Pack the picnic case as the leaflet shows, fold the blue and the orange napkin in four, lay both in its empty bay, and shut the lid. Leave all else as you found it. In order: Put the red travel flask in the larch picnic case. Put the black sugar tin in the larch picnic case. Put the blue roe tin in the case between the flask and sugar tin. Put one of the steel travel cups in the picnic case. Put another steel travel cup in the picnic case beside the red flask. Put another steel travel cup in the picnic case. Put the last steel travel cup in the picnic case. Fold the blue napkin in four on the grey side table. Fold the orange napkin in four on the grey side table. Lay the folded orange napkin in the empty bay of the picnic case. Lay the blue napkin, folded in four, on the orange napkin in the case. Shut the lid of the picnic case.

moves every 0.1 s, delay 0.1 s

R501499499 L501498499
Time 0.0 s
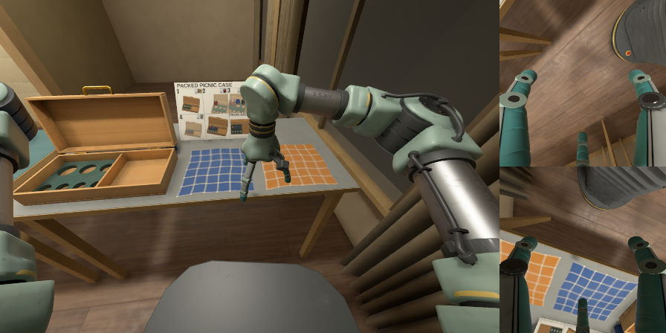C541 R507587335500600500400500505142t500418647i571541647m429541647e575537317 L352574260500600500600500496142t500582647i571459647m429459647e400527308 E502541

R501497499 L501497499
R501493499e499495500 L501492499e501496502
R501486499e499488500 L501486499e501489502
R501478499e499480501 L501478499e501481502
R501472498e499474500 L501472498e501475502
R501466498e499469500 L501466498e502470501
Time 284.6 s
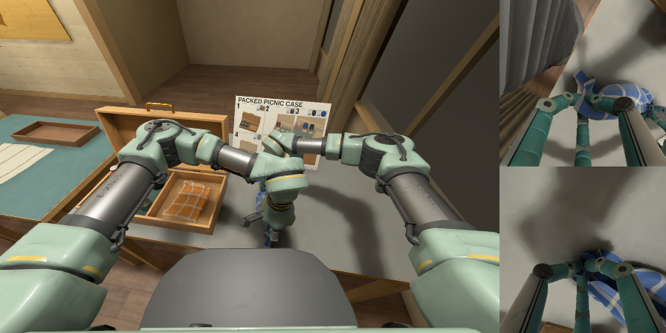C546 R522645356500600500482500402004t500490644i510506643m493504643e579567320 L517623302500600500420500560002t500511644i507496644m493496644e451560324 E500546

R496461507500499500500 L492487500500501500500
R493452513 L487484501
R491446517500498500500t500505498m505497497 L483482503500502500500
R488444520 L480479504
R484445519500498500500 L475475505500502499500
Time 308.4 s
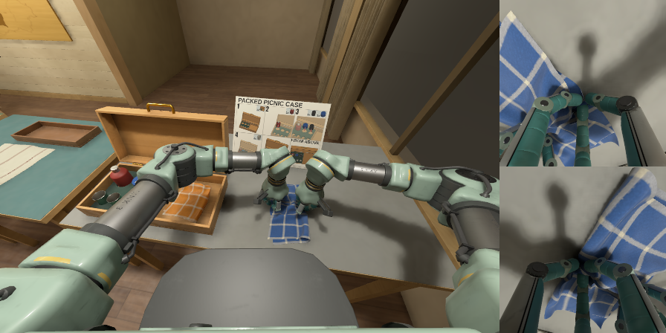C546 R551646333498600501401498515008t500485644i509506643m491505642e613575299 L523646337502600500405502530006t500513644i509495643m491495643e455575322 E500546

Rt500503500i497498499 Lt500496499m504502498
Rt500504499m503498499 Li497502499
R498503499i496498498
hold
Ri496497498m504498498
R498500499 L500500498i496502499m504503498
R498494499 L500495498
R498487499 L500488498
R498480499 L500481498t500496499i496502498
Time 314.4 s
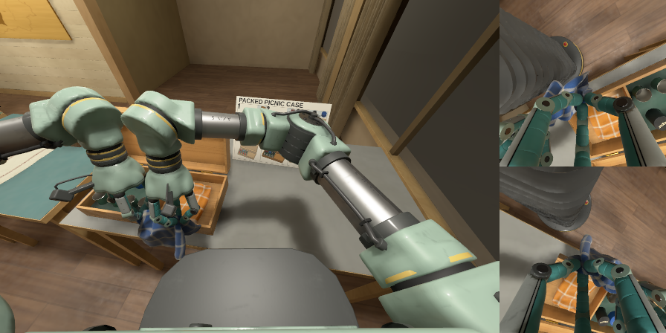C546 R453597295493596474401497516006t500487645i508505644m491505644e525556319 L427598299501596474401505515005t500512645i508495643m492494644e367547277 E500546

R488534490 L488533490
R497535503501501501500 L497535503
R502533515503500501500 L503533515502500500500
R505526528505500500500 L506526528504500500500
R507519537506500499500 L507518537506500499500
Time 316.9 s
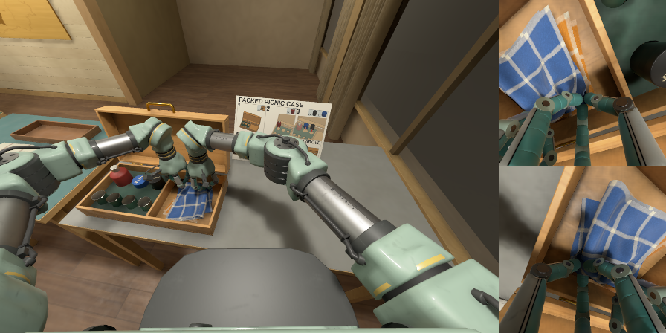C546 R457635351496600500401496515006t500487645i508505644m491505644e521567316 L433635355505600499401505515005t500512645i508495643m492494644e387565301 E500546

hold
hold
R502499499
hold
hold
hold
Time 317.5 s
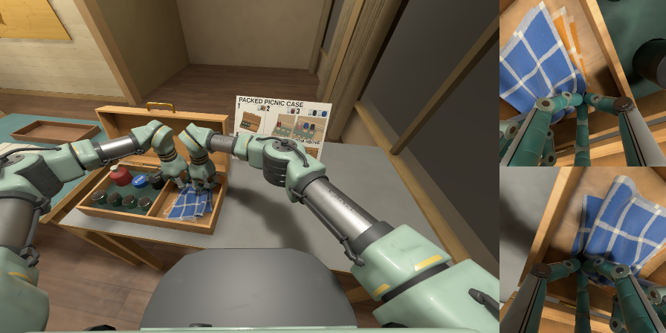C546 R457637352496600500401496515006t500487645i508505644m491505644e520568316 L433637355505600499401505515005t500512645i508495643m492494644e387566301 E500546

hold
R503498497 L503498499
L504498499
hold
R503499498
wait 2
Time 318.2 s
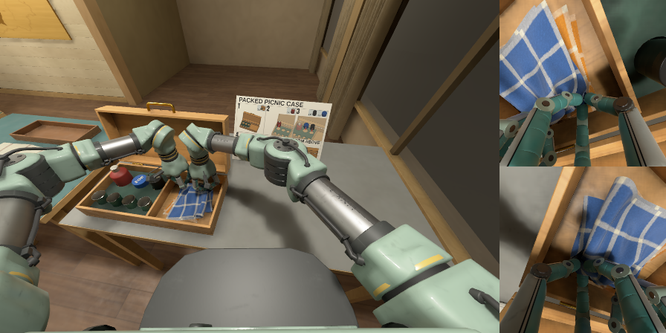C546 R457637351496600500401496515006t500487645i508505644m491505644e521568317 L433637355505600499401505515005t500512645i508495643m492494644e387566301 E500546

hold
Rt500505498m506497497 Li495503498
Rt500501499i499499499m502499499 Lt500499500i499500500m501501499
Rt500495501i506503502m494503502 Lt500506501i506496502m494497501
R501498499t500491502i511506503m490506503 Lt500511502i511494503m489495503
Rt500491502i511506503m489507503 Lt500511502i511494503m489494503
Rt500494501i507504502m493504502 Lt500506501m493496502
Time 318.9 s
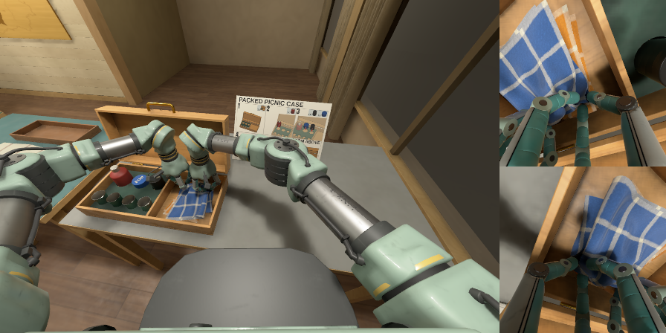C546 R457637351496600500401496515019t500481646i515509646m486508646e521568317 L433637355505600499401505515019t500519646i514492646m485492646e387566301 E500546

hold
Li501499500
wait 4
R502496498 L501496498
R502487498 L501486498
R502476498t500496500i504502500m496503500 L501475498t500505500i504498500m496498500
R501465496t500491500i509505500m491505500 L501465497t500510500i508495500m492495500
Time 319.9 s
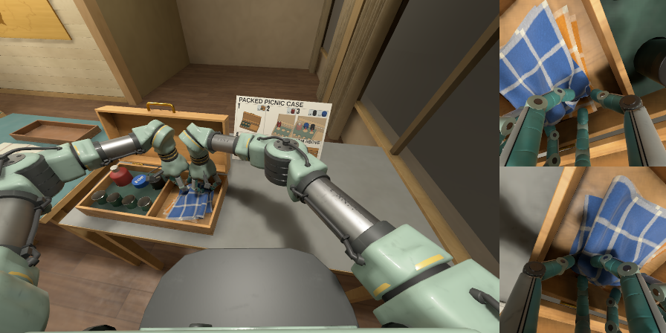C546 R457636351496600500401496515029t500477647i519511647m481511647e521568317 L433636355505600499401505515029t500522647i519489647m481489647e387565301 E500546

R500458493 L500459494t500509500
R499453486 L499454487
R498451481 L498451481
R499456479 L498456479
R499465481 L498465481i501500500
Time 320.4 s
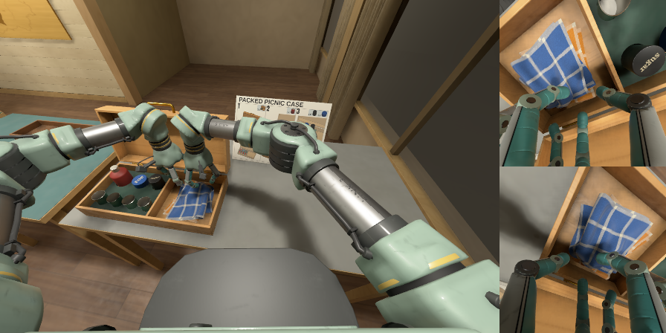C546 R457619348496600501401496515048t500468647i528516647m472516647e525555319 L433619351505600499401505515048t500532647i527484647m473484647e383555298 E500546

R500478487 L499478487
hold
L501495498
hold
hold
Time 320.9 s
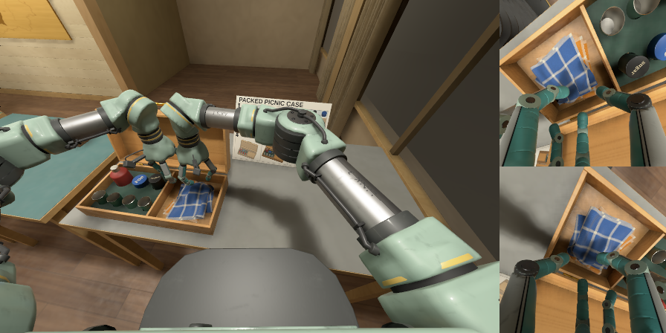C546 R456612344496600500401496515048t500468647i528516647m472516647e525552319 L432612348505600499401505515048t500532647i528484647m473484647e381552297 E500546

R504499498
R515498497
R529497496500500499500
R547495496
R559494495
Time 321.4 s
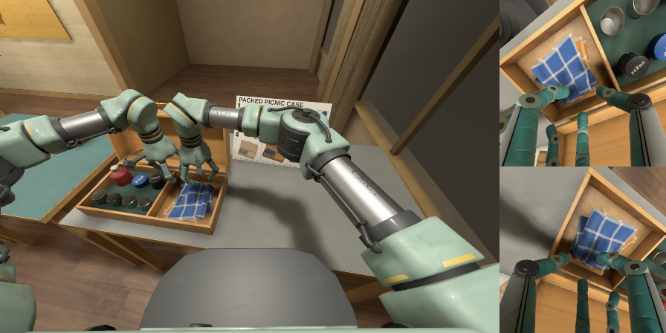C546 R460612344496600500401496515048t500468647i528516647m472516647e529552320 L432612348505600499401505515048t500532647i528484647m473484647e382552297 E500546

R566494494500500499500
R568494493
R569494493
R569494493499500498500e563501499
R569494493e563499495
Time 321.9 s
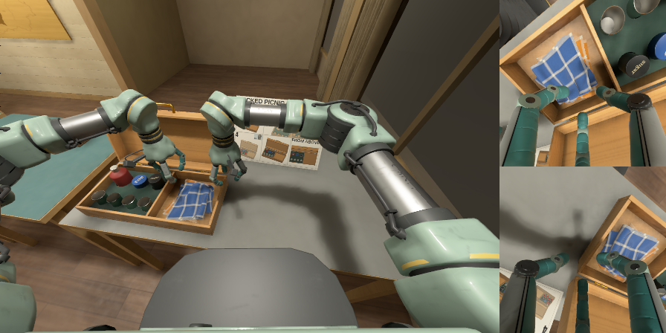C546 R484610342497600501401497515048t500468647i528516647m472516647e554550324 L432612348505600499401505515048t500532647i528484647m473484647e381552297 E500546

R569495493
R569495493
R568495493500500498500
R563494494
R556495494
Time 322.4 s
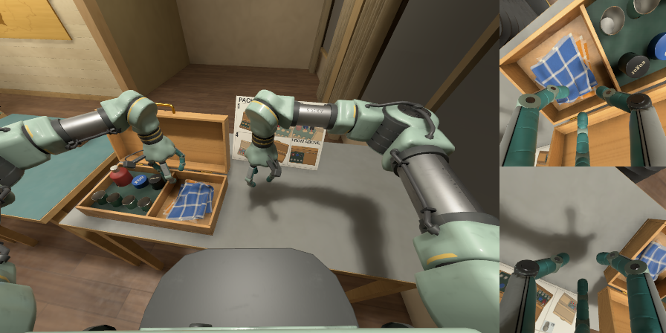C546 R514608339499600500401499515048t500468647i528516647m472516647e584549319 L432612348505600499401505515048t500532647i528484647m473484647e381552297 E500546

R545495495
R535497496
R522497497
hold
hold
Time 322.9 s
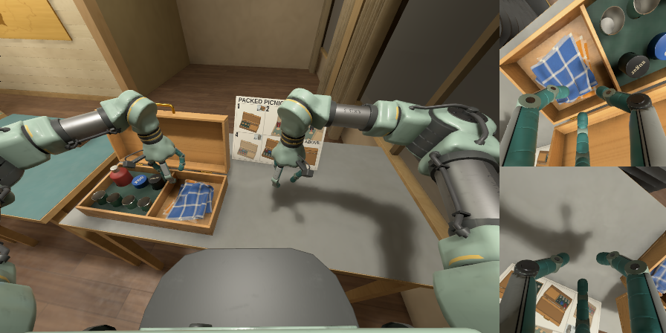C546 R529607338500600500401500515048t500468647i528516647m472516647e596548314 L432612348505600499401505515048t500532647i528484647m473484647e381552297 E500546

R501499499
hold
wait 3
R500499500
hold
hold
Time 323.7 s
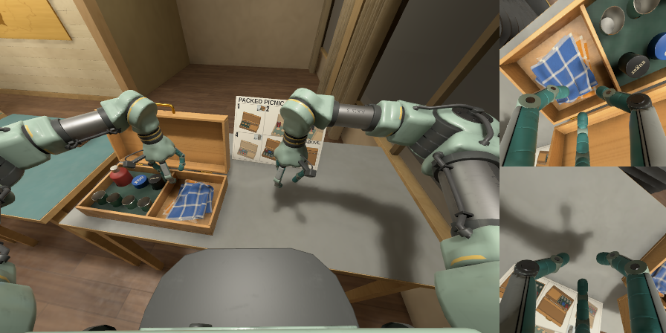C546 R529607338500600500401500515048t500468647i528516647m472516647e596548314 L432612348505600499401505515048t500532647i528484647m473484647e381552297 E500546

R500499499
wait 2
B498497497
B492487490
B482473479
B474461469
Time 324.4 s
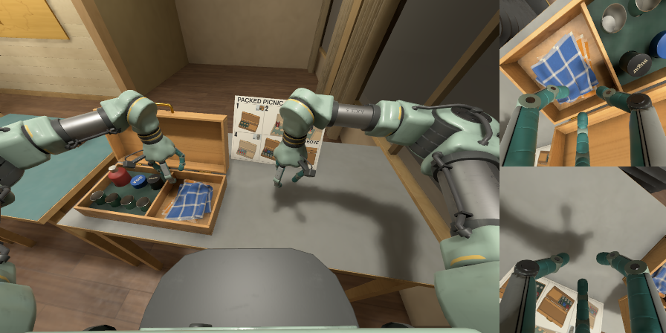C547 R530607338501600500401501515048t500468647i528516647m472516647e601548310 L433613347505600499401505515048t500532647i528484647m473484647e386552295 E500546

B469454463
B469453462
B472457467
R494500501499500499500 B479468475
B489483486
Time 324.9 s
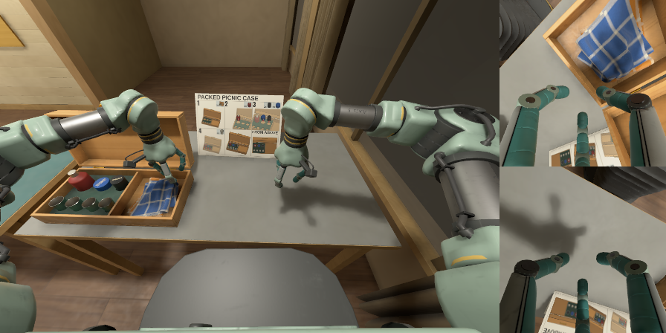C546 R529607338499600501401499515048t500468647i528516647m472516647e593548315 L431611348504600500401504515048t500532647i528484647m473484647e378552298 E500546

hold
hold
hold
hold
hold
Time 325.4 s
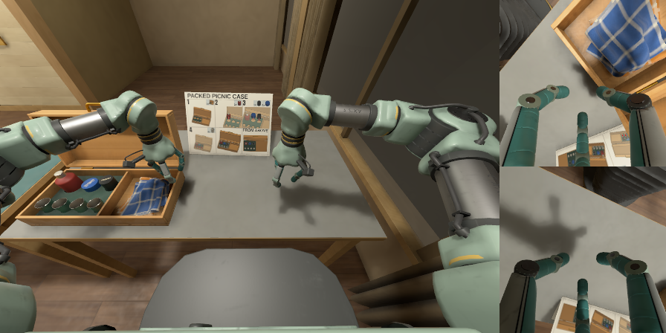C546 R529607338501600499401501515048t500468647i528516647m472516647e596548314 L432613348505600499401505515048t500532647i528484647m473484647e382553296 E500546

hold
hold
hold
hold
hold
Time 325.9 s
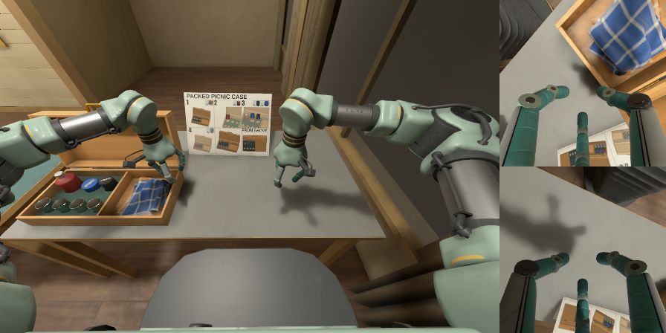C546 R529607338500600500401500515048t500468647i528516647m472516647e595548314 L432612348504600499401504515048t500532647i528484647m473484647e380552297 E500546

hold
hold
E503499
E520494
E549485
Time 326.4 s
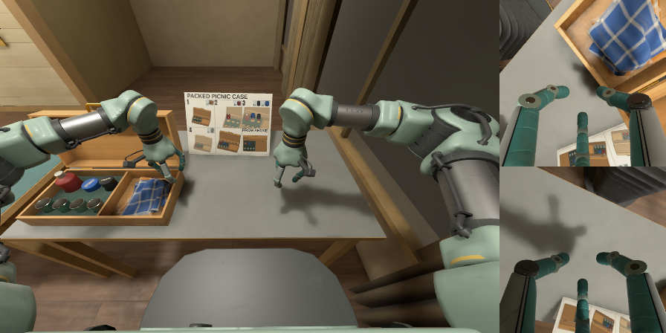C546 R530607338500600499401500516048t500468647i528516647m472516647e596548314 L432612348505600499401505515048t500532647i528484647m473484647e381552297 E500546

E584474
E615465
E635459
E640457
E628460
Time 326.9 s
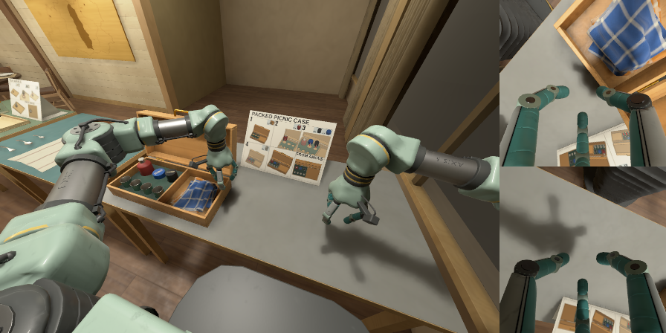C539 R571610316500600499416500554048t500468647i528516647m472516647e622551267 L485615364504600497416505554048t500532647i528484647m473484647e418555338 E523539

E602468
E565480
hold
hold
hold
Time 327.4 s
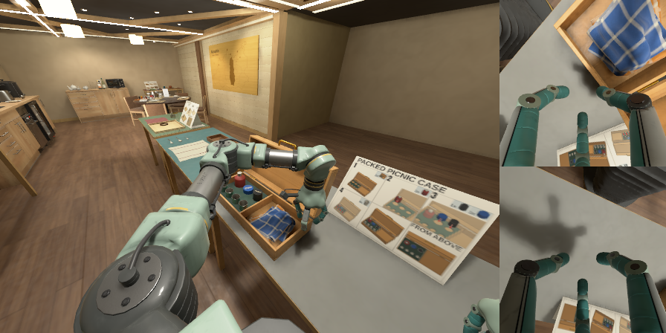C530 R604613270500600499452500588048t500468647i528516647m472516647e625554203 L552618353502600496452505587048t500532647i528484647m473484647e481559363 E552530

hold
hold
hold
L498494506502504498500t500497500i497502500m503502500
L497489513504508496500t500495500i495503500m505503500
L495482523507513493500t500495500
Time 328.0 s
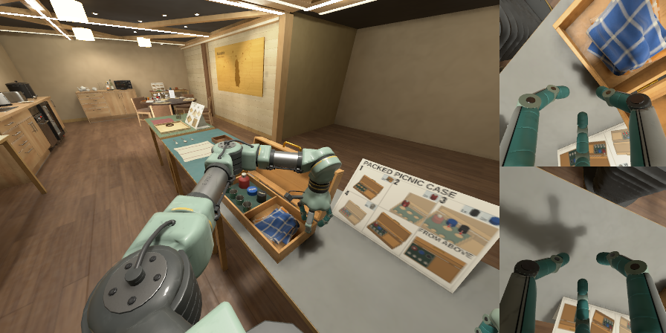C530 R605613268500600500453500588048t500468647i528516647m472516647e625554201 L554617354504600497456504590043t500530647i526485647m475485647e481558363 E553529

L493478529509516491500t500499500i499501500m501501500
L492475534510518490500t500496499i494503498m506504498
L492474535511519490500t500498500i498501500m501501500
L492473535512519491500t500496499i496502498m504503498
L492473536513519492500t500494498i493504497m507504497
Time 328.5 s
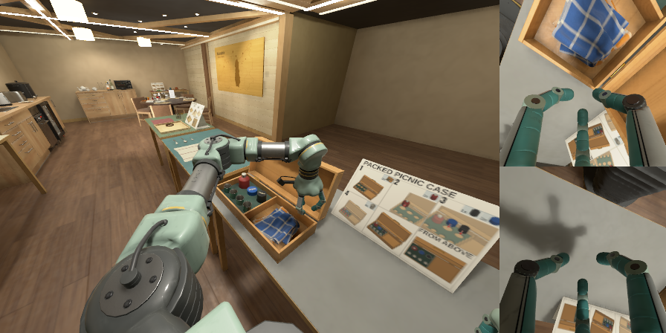C530 R605613268500600500453500588048t500468647i528516647m472516647e625554201 L552609366516599507476497597033t500525646i521488646m479488646e474555363 E553529

L492473536513519492500t500500501i501499500m499499500
L492474536514519492500t500502501i502499502
L492474535514518492500
L492474535515518493500i502499501m498499501
L492474535516518494500
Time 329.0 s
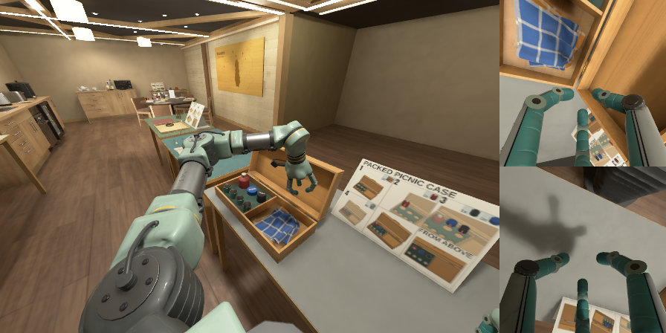C530 R605613268500600499453500588048t500468647i528516647m472516647e625554201 L550599381530594518501481598034t500525647i521488647m479488646e463553363 E553529

L492475536516518494500
L492475536517517495500
L492475536517517495500
L492475535518516496500
L493476535518516496500
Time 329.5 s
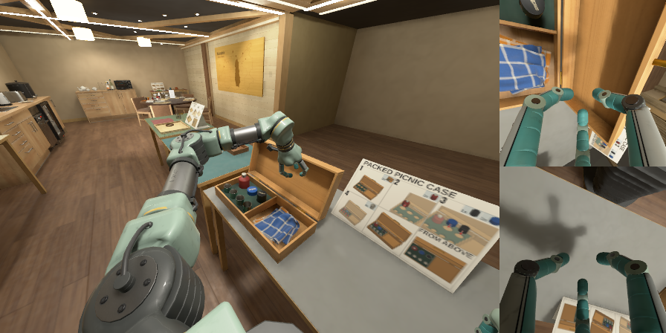C530 R605613268500600499453500588048t500468647i528516647m472516647e625554201 L547589398544585531523457587034t500525647i521488646m479488646e454552362 E553529

L493477534518516496500
L493477535519516496500
L493478535519515497500
L493478535520514497500
L494479534520514498500
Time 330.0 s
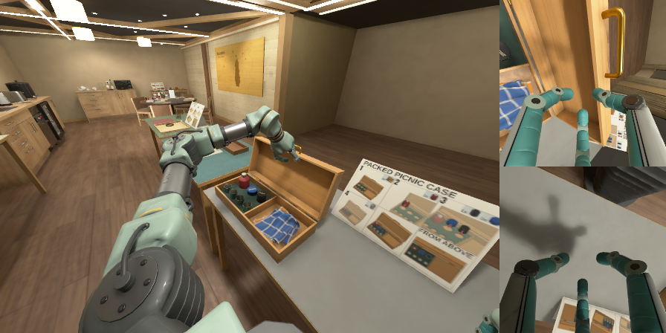C530 R605613268500600499453500588048t500468647i528516647m472516647e625554201 L545581412554574539537437569034t500525647i521488646m479488646e450553361 E553529

L494479534521513498500
L494479532520512498500
L494481530519511499500
L495485523515508499500
L497489516511506499500
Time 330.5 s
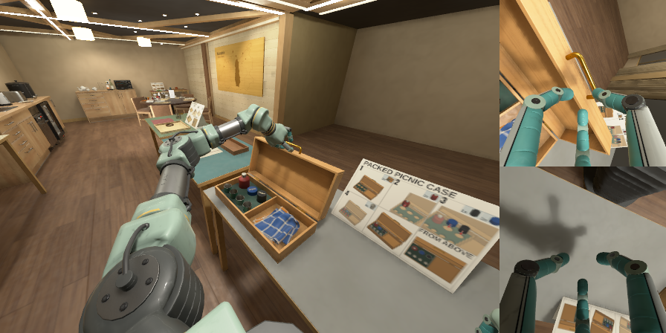C530 R605613268500600499453500588048t500468647i528516647m472516647e625554201 L543572426564560547545420540034t500525647i521488646m479488646e448554361 E553529

L498493509507503499500
hold
hold
hold
hold
hold
